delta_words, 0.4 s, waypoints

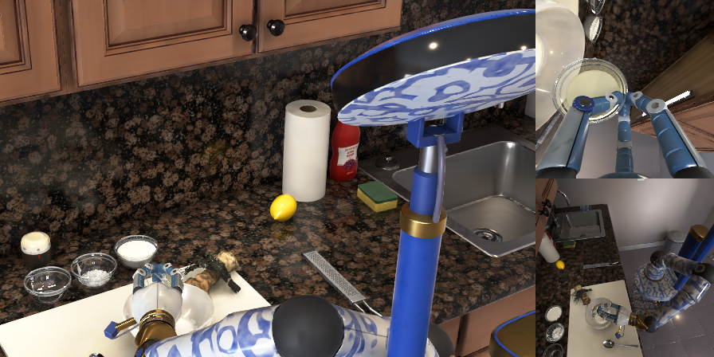R -174 922 1357, -11 -2 99, 5 -100 -2, 0, tips 0 -11 145, 4 2 146, -6 2 146. Camera 1100, 1 47 88, 100 -3 0

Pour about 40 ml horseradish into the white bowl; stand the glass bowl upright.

R right 0 tipaway 0 open 28t500522486i470484474m528485475
